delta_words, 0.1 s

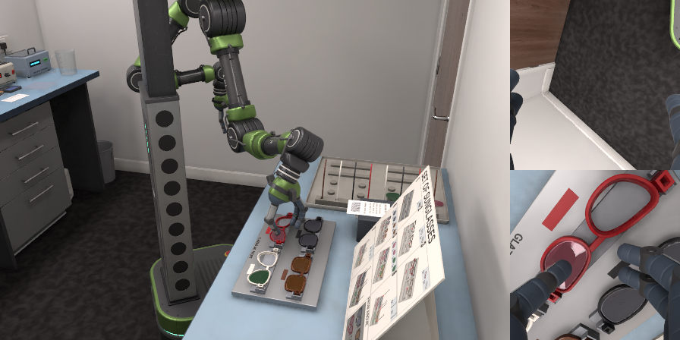R 73 708 1081, 6 100 4, 84 -7 53, 41, tips 0 -30 146, 12 28 147, -12 28 146. L -88 734 1971, 54 84 0, -84 54 -7, 126, tips 0 75 145, 12 -74 147, -12 -74 147. Base. Camera 1652, -1 44 90, 100 2 0

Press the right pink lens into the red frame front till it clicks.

R down 1 away 1 tipaway 1 tipright 1 open 1t500499501i500499500m500499500 L right 0 tipaway 0 B500500500
